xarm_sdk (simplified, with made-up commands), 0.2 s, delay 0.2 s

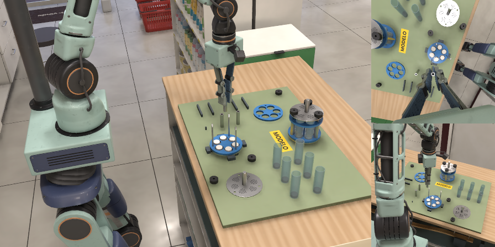R 445 29 169, 0 0 -100, -87 -49 0, 10. Base. Camera 148 -1032 832, 13 82 -56, 98 -20 -7
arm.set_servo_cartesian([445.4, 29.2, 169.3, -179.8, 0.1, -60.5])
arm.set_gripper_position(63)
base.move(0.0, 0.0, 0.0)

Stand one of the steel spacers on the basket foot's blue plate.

arm.set_servo_cartesian([455.8, 13.6, 170.0, -179.9, -0.1, -60.6])
arm.set_gripper_position(38)
base.move(-0.1, 0.1, 0.0)
